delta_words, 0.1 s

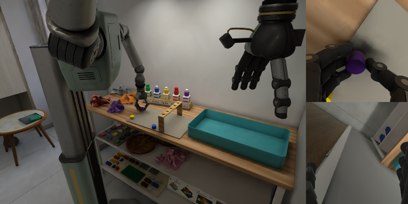R 227 159 371, 0 100 0, 0 0 100, 126, tips 0 -75 145, 23 74 147, 0 74 147, -23 74 147. L -115 628 1291, 0 100 0, 100 0 -7, 25, tips 0 20 144, 23 -17 145, 0 -22 147, -23 -15 145. Base. Camera 670, -2 41 91, 100 5 0

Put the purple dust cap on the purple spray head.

R right 0 tipaway 0 L right 5 up 41 away 1 tipaway 0 close 15t500495498i500500500m500507498r500500499 B500500500
